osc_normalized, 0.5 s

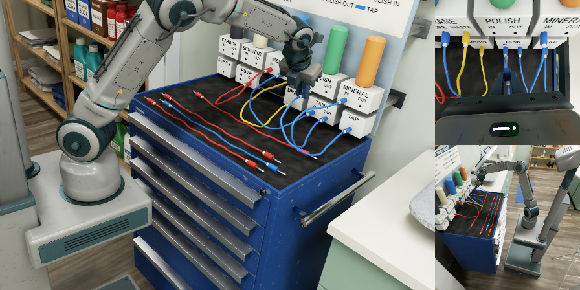R 668 -129 139, 49 12 -87, 23 -97 -1, 14. Base. Camera -207 -839 588, 54 67 -51, 81 -58 8

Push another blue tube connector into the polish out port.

[0.172, -0.052, -0.031, 0.009, 0.002, -0.125, 1.00, 0.000, 0.000, 0.000]
